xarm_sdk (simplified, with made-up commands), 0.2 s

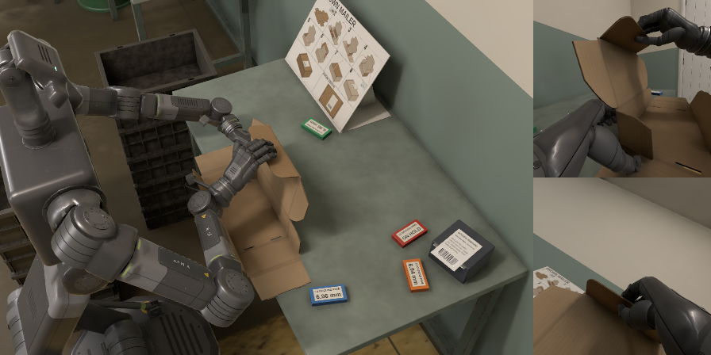R 496 24 226, 90 27 -34, 31 14 94, 0, tips 17 56 119, 20 69 125, 4 67 125, -12 65 121, -27 67 109. L 496 140 33, -19 -70 -68, -64 62 -46, 72, tips 21 -4 124, 21 -91 125, 4 -90 125, -12 -91 122, -27 -91 108. Base. Camera 72 -1005 1415, 25 60 -76, 91 -41 -3
right.set_servo_cartesian([495.7, 24.4, 226.0, 109.8, 2.1, 107.5])
right.set_gripper_position(0)
right.move_thumb(17.4, 56.1, 119.1)
right.move_index(20.1, 69.2, 125.3)
right.move_middle(3.8, 67.4, 124.6)
right.move_ring(-12.4, 65.3, 121.4)
right.move_little(-27.1, 66.7, 108.6)
left.set_servo_cartesian([496.0, 139.5, 33.0, -146.3, -34.6, -155.1])
left.set_gripper_position(639)
left.move_thumb(20.6, -3.7, 123.6)
left.move_index(20.9, -91.4, 125.0)
left.move_middle(3.7, -90.4, 124.9)
left.move_ring(-12.4, -91.3, 121.6)
left.move_little(-27.1, -91.4, 108.4)
base.move(0.0, 0.0, 0.0)

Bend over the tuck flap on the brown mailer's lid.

right.set_servo_cartesian([495.4, 24.2, 239.2, 121.3, -1.7, 107.8])
right.move_thumb(18.0, 69.3, 111.5)
right.move_index(20.0, 55.2, 121.6)
right.move_middle(4.2, 59.4, 121.8)
right.move_ring(-12.0, 61.5, 120.2)
right.move_little(-27.0, 67.4, 109.1)
left.set_servo_cartesian([492.9, 137.8, 22.6, -145.1, -32.9, -156.5])
left.set_gripper_position(637)
left.move_thumb(0.1, -1.7, 121.6)
left.move_index(23.8, -86.4, 126.0)
left.move_middle(4.1, -90.4, 125.0)
left.move_ring(-12.4, -91.6, 121.6)
left.move_little(-28.0, -92.3, 107.9)
base.move(0.0, -0.2, 0.0)
